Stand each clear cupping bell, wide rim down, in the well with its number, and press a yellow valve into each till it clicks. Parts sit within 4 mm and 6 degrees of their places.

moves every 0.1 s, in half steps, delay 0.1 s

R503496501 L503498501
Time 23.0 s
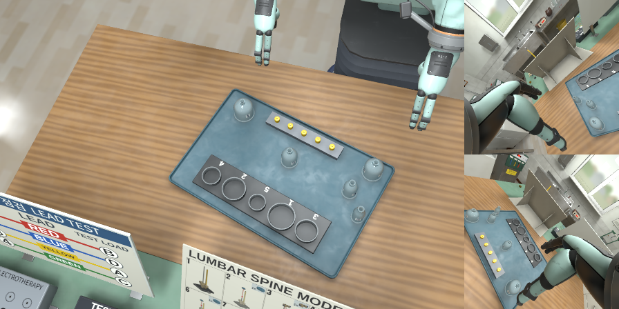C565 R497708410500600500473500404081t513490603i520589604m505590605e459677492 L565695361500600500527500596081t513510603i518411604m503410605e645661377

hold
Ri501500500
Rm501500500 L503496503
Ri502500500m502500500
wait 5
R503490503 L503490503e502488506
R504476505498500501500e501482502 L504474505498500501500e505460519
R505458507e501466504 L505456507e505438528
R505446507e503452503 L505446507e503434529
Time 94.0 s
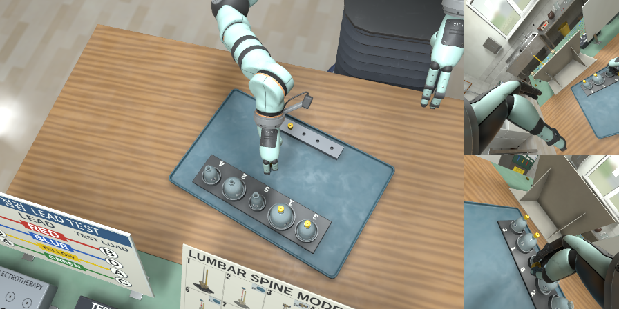C565 R494749355500600501482501402006t513530604i520548605m505549605e476718447 L565675361500600500527500596081t513510603i518411604m503410605e646631388

R464502447
R479502468
R490502485
R496502495
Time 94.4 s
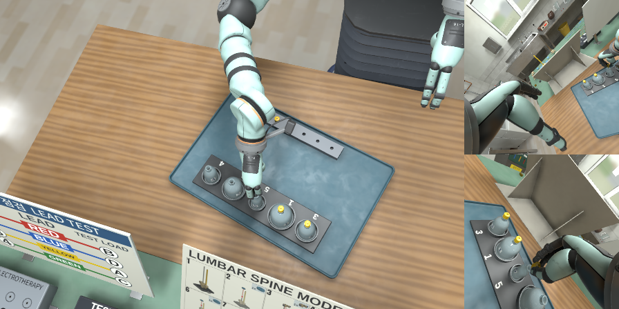C565 R486750343500600501482501402006t513530604i521548605m506549605e480714438 L565675360500600500527500596081t513510603i518411604m503410605e646631388

Rt500508497i499496498m499496498
hold
hold
hold
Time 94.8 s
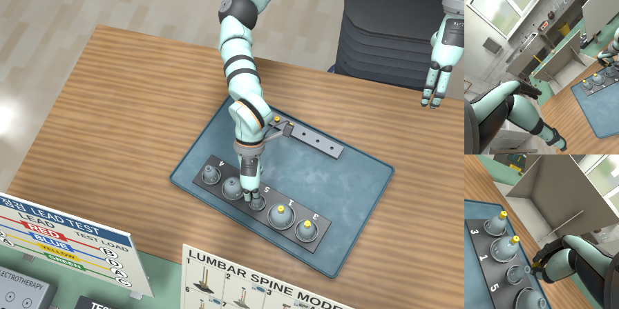C565 R485751342499600500482500402006t513529604i521548605m505549605e480714438 L565675361500600500527500596081t513510603i518411604m503410605e646631388

hold
R503500501
R503506501
R503508503
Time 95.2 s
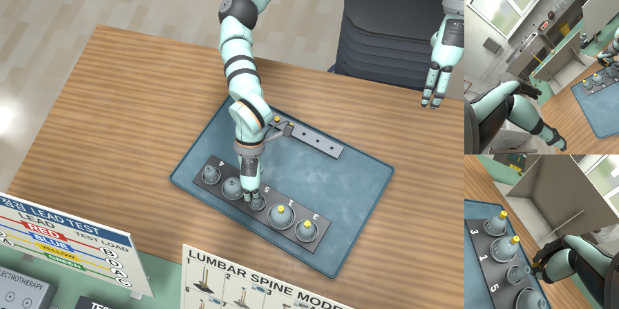C565 R485751342499600500482500402006t513529604i521548605m505549605e480715438 L565675361500600500527500596081t513510603i518411604m503410605e646631388

R503506503
R501506502
R501506502
R503506503
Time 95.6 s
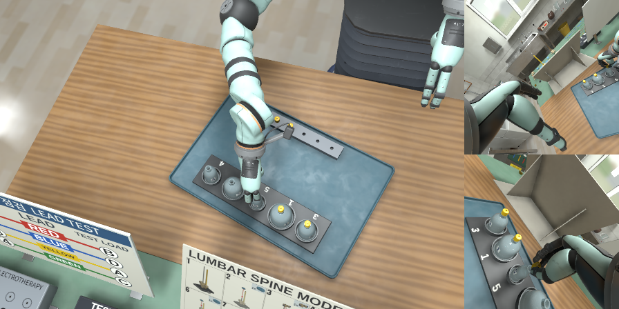C565 R485753342499600500482500402006t513530604i521548605m505549605e481715438 L565675361500600500527500596081t513510603i518411604m503410605e646631388

R503506503
R501506502
R501506502
R503508501t501510497i498495499m500495498
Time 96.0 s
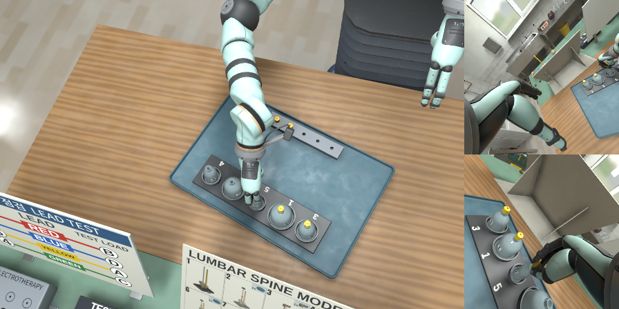C565 R485755342499600500482500402006t513530604i521548605m505548605e481716438 L565675361500600500527500596081t513510603i518411604m503410605e646631388

R501512502t501512497m500494498
R501514502t501512496i498494498
R501514502
hold
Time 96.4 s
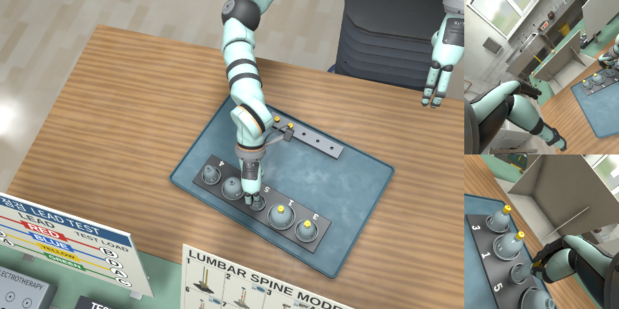C565 R485756342499600500482500402006t513530604i520548605m505548604e482716438 L565675361500600500527500596081t513510603i518411604m503410605e646632388

hold
R501506502500500500500
hold
Rt500510497i499496499m500496499
R499502503t500503499i500499499m500499499
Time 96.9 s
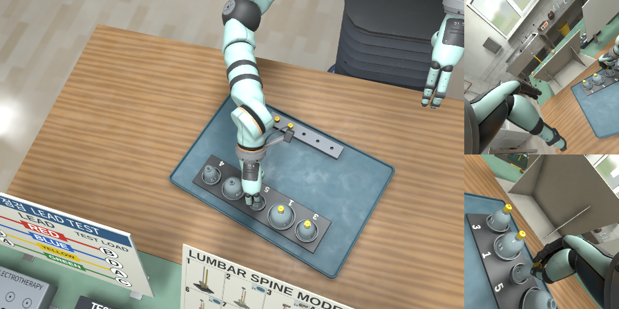C565 R486757342499600499482499402006t513529604i520548605m505548604e482717438 L565675361500600500527500596081t513510603i518411604m503410605e646632388

R499498503t500499500i500501500m500501500
R501496502t500499500i500501500m500501500
Rt500498500i500502500m500502500
Rt500498500i500502500m500503500
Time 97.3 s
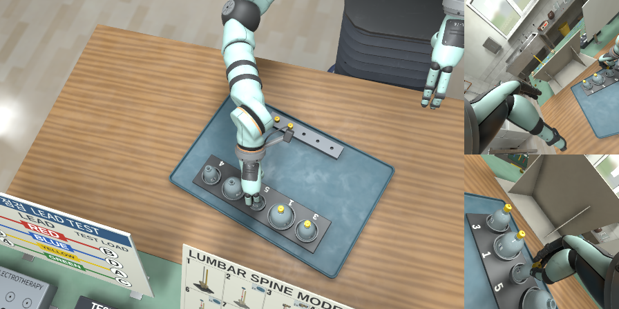C565 R485757342500600500482500402009t513528604i520549605m505549604e482717438 L565675360500600500527500596081t513510603i518411604m503410605e646632388

Rt500495500i500507500m500506500
Ri500506500m500506501
R501490502
R501474502
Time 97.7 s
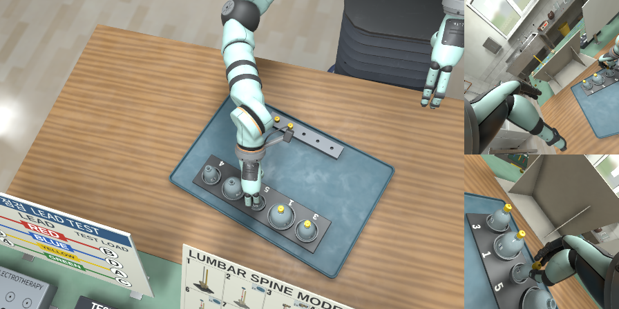C565 R485757342500600500482500402018t513524604i520555605m505554605e482717438 L565675361500600500527500596081t513510603i518411604m503410605e646631388

R505458507m501501500
R515452528
R525452552
R534468575
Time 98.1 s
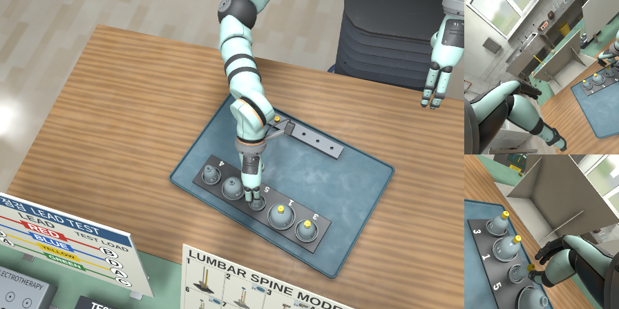C565 R486750344499600500482500402021t513522604i520556605m505556605e479715440 L565675360500600500527500596081t513510603i518411604m503410605e646631388

R539488588
R543498593
R543500593
R543504593
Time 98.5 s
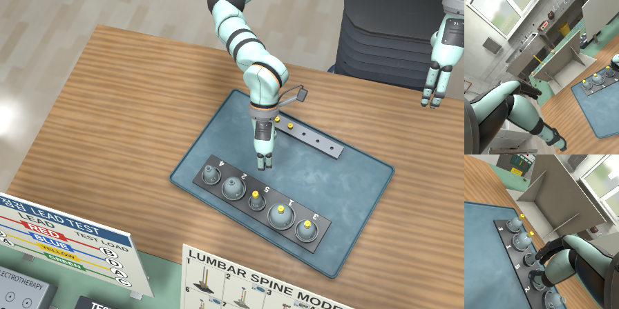C565 R494746362499600499481499402022t513522604i520556605m506557605e472718453 L565675361500600500527500596081t513510603i518411604m503410605e646631388

R545510592
R542520589
R539534583
R533548567
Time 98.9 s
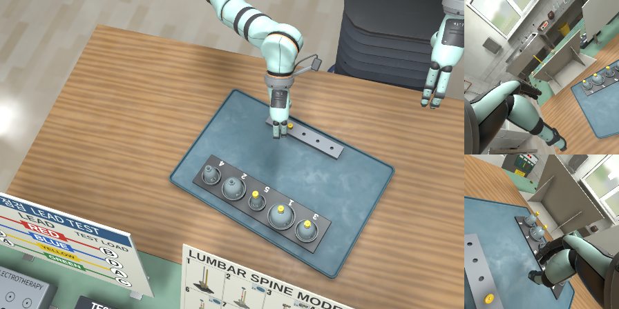C565 R502748380499600499482499402022t513522604i520556605m506557605e469721467 L565675361500600500527500596081t513510603i518411604m503410605e646631388

R522556545
R512548525
R506534510
R504518505
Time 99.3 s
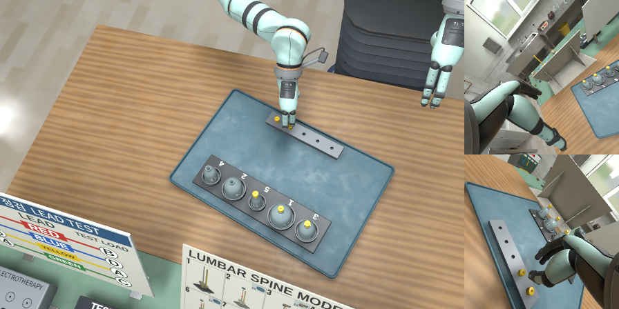C565 R508760393499600500482499402022t513522604i520556605m506557605e470726477 L565675361500600500527500596081t513510603i518411604m503410605e646632388

R503506503
hold
hold
hold
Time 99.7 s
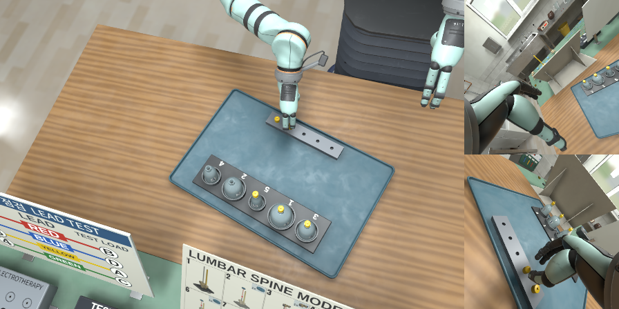C565 R508763393500600500482500402022t513522604i520556605m506557605e471727478 L565675361500600500527500596081t513510603i518411604m503410605e646632388

R503514501
R503530501
R501530502
R501524502t500502500i500498500m500497500
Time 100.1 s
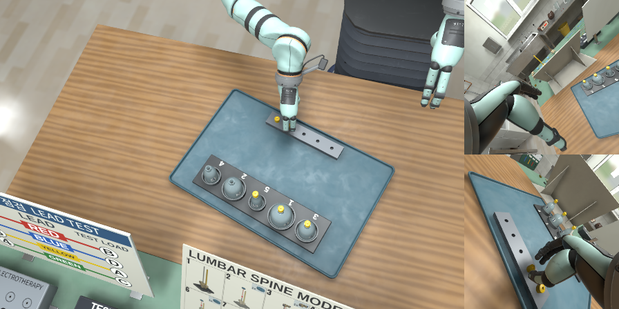C565 R508768393500600500482500402022t513522604i520556605m506557605e472729478 L565675361500600500527500596081t513510603i518411604m503410605e646632388

R501514502t500504500i500496500m500495500
R503504501i500496500
R503500501t499504500i500496500m500495500
Ri500496500m500495500
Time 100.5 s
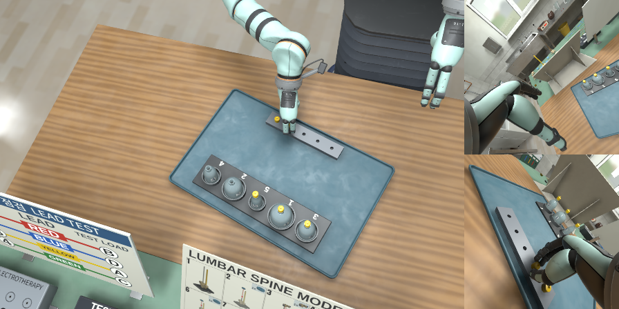C565 R508771393500600500482500402015t513525604i520553605m506553605e473730479 L565675361500600500527500596081t513510603i518411604m503410605e646632388

Rt500503500i500496500m500495500
Rt500504500i500495500m500495500
Rt500499500i500497500m499500500
Rt500504499i499498499m499497498
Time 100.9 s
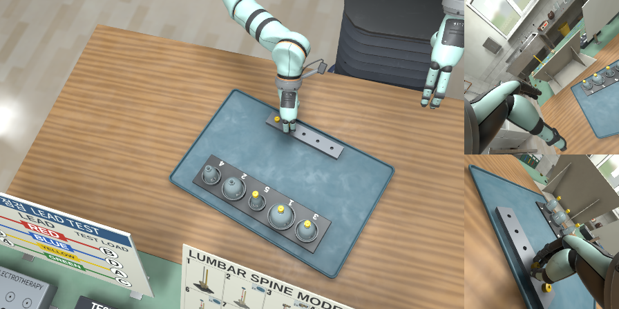C565 R508771393500600500482500402008t513527605i520549606m506548606e473730479 L565675361500600500527500596081t513510603i518411604m503410605e646632388

R503494501t501510497i499497498m499495497
R501474502
R497450497i499496498
R484430482
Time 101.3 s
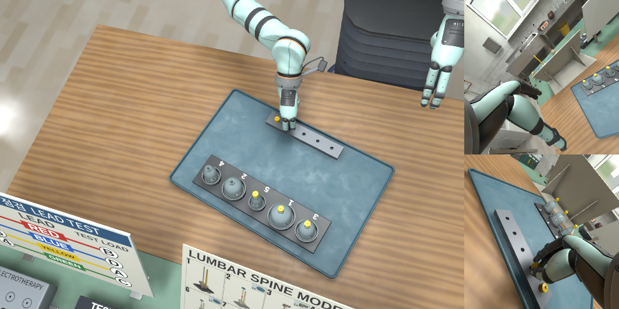C565 R508767393500600500482500402007t513529604i520549605m505547605e473729479 L565675361500600500527500596081t513510603i518411604m503410605e646632388

R472418466i499495499
R455428447
R441448433
R434468425
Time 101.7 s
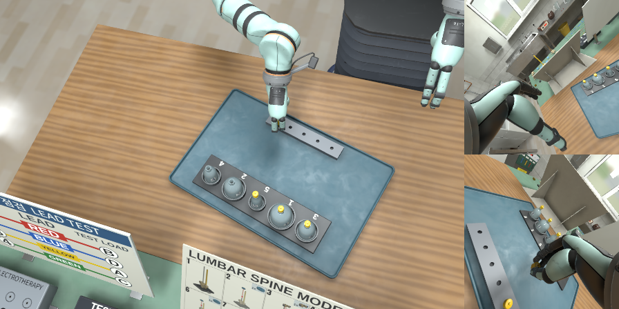C565 R500752383500600500482500402007t513529604i520549605m505547605e468722472 L565675361500600500527500596081t513510603i518411604m503410605e646632388

R431482422t500510497i499495498m500495498
R431490422t500511496i499494498
R431496422t501513496m500494498
R435500427i499494498
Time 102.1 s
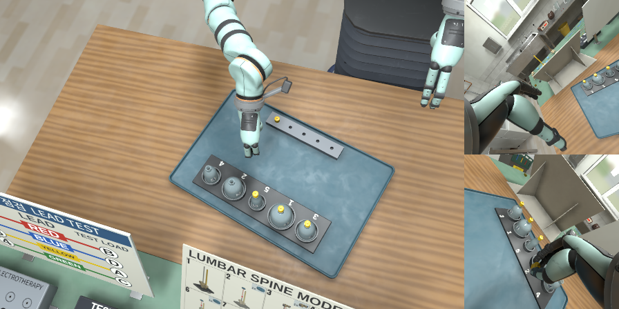C565 R486749368500600501482501402006t512529604i520548605m505547605e468716461 L565675361500600500527500596081t513510603i518411604m503410605e646631388

R443500437t501512496m500494497
R458502452i499493497
R473502470
R488502485
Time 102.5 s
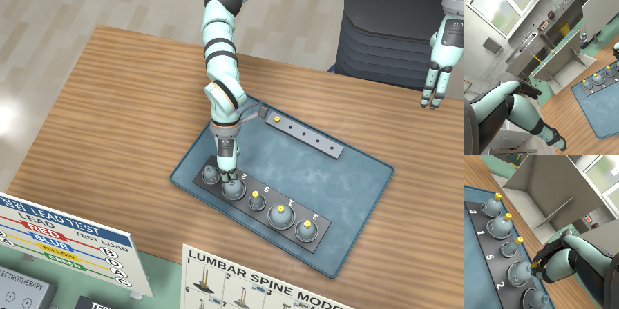C565 R472750352500600501482501402006t512529604i520548605m505547605e472714449 L565675361500600500527500596081t513510603i518411604m503410605e646631388

R496502495
Rt500508497i499496498m500496498
hold
Ri499496499
